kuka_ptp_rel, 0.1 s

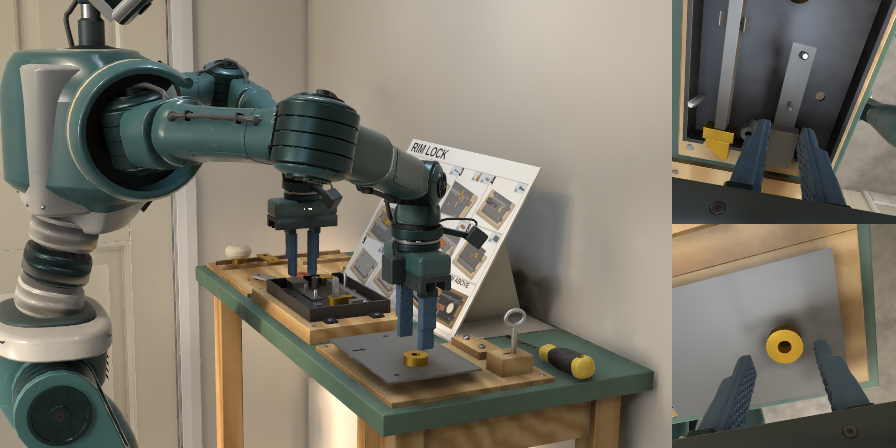R joints 102 70 -118 115 -93 73 -136, 394 -326 59, 1 1 -100, 1 -100 -1, 50. L joints 95 28 -108 112 -92 73 -5, 381 72 62, -1 -1 -100, -100 -2 1, 24. Torso joints 431. Base. Camera -223 -1515 477, 38 90 -20, 92 -39 0

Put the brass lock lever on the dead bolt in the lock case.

R: PTP_REL {A1 -0.01, A2 0.04, A3 -0.01, A4 -0.02, A5 0.01, A6 -0.02, A7 -0.06}
L: PTP_REL {A1 0.88, A2 3.84, A3 0.06, A4 1.22, A5 0.52, A6 0.72, A7 -2.75}
